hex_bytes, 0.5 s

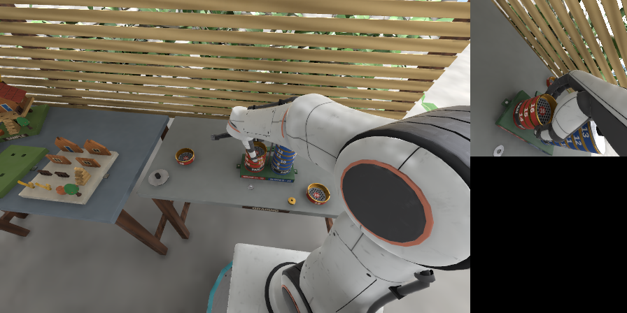R 90 596 531, 27 96 -3, 12 0 99, 83, tips 23 13 177, 34 117 178, 9 118 178, -15 61 79, -31 59 72. Base. Camera 736, 0 77 63, 100 0 0

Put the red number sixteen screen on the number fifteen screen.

80C7FE81C8008008005727E36488278148E680C8028E5827800800800800800800800800800
